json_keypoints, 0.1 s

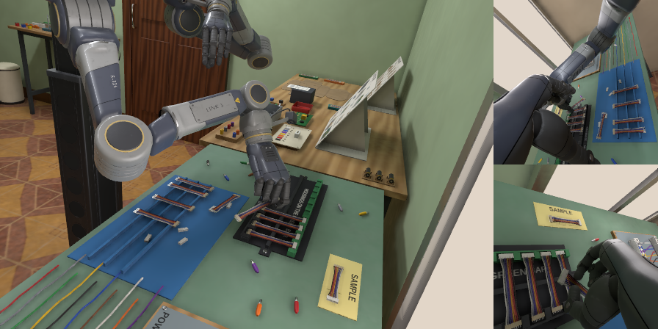R 513 -161 79, 0 -1 -100, 75 -66 1, 3, tips 18 35 106, 19 59 108, 7 45 63, -10 43 56, -22 42 51. L 249 40 318, 10 -24 -97, -37 89 -26, 96, tips 15 12 123, 21 -106 124, 4 -106 125, -13 -107 122, -28 -104 102. Base. Camera 633 -815 490, -25 87 -44, 94 33 12
{"right": {"points": [512.7, -159.7, 198.7, 504.4, -153.1, 78.7, 521.3, -168.1, 78.8], "thumb": [17.7, 34.7, 106.3], "index": [18.8, 59.5, 107.9], "middle": [6.7, 45.1, 62.6], "ring": [-10.4, 42.8, 55.8], "little": [-21.9, 42.3, 51.2]}, "left": {"points": [237.3, 68.7, 434.4, 227.2, 92.0, 303.6, 270.6, -11.4, 333.3], "thumb": [15.1, 12.0, 123.1], "index": [21.1, -105.7, 124.2], "middle": [4.0, -106.2, 125.3], "ring": [-12.5, -106.9, 121.5], "little": [-28.1, -104.4, 102.2]}, "base": [0.0, 0.0, 0.000]}

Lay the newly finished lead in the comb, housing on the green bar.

{"right": {"points": [535.3, -115.7, 199.5, 530.9, -108.7, 79.4, 540.5, -126.3, 79.7], "thumb": [18.8, 45.4, 100.1], "index": [20.8, 48.2, 101.3], "middle": [6.7, 45.1, 62.5], "ring": [-10.6, 42.5, 55.8], "little": [-21.2, 41.5, 51.8]}, "left": {"points": [237.4, 68.6, 434.7, 227.3, 91.7, 303.8, 270.6, -11.7, 333.6]}, "base": [-0.1, 0.1, 0.000]}
